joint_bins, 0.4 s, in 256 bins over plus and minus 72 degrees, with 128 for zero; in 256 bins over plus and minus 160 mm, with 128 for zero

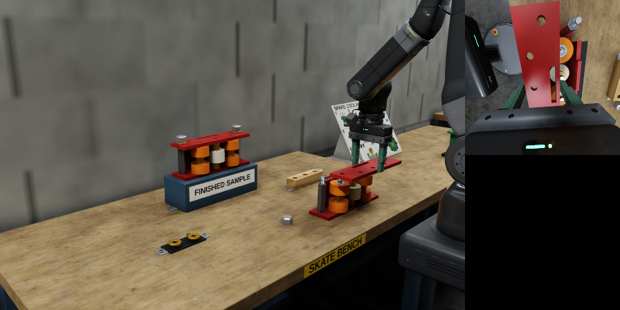R joints -2 19 117 1 44 -88, 368 -53 145, 0 1 -100, 100 0 0, 70. Torso joints 510. Base. Camera -263 1031 504, 72 -64 -26, -67 -74 -1

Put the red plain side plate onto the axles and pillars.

128 131 124 128 129 128 139 128 128 128 128
